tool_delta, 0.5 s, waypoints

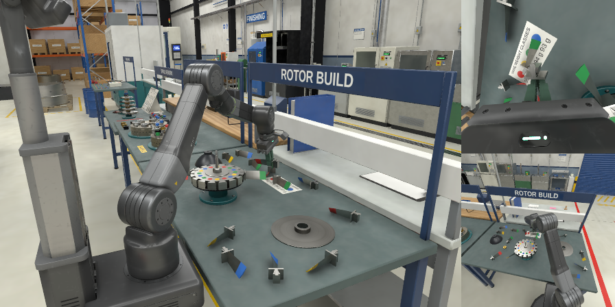R 159 472 1386, 14 97 21, -53 25 -81, 5. Base. Camera 593, -1 29 96, 100 3 0

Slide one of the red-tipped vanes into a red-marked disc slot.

R318569432500511546495 B500500500
